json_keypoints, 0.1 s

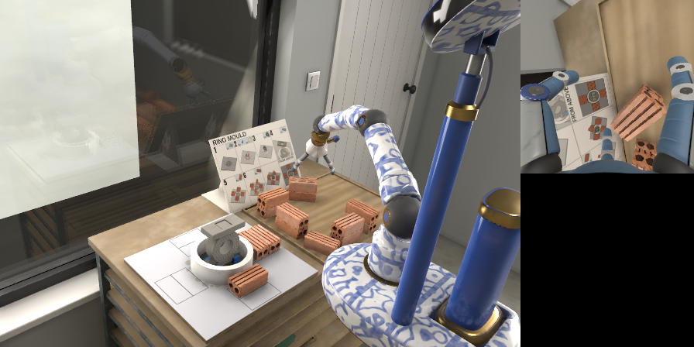R 677 -390 147, 35 -36 -86, -60 62 -50, 142, tips 0 -54 147, 81 47 141, -81 46 141. Base. Camera -384 1024 984, 62 -64 -46, -69 -72 7
{"arm": {"points": [635.5, -346.7, 250.7, 726.1, -440.4, 187.8, 628.7, -339.8, 106.2], "thumb": [0.0, -53.9, 146.6], "index": [81.0, 46.6, 140.8], "middle": [-80.8, 46.3, 141.0]}, "base": [0.0, 0.0, 0.000]}

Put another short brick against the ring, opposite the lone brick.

{"arm": {"points": [635.1, -347.5, 250.6, 725.8, -441.2, 187.6, 628.4, -340.5, 106.1], "thumb": [0.0, -53.8, 146.7], "index": [81.1, 46.7, 140.8], "middle": [-80.8, 46.4, 140.9]}, "base": [0.0, 34.6, 0.000]}
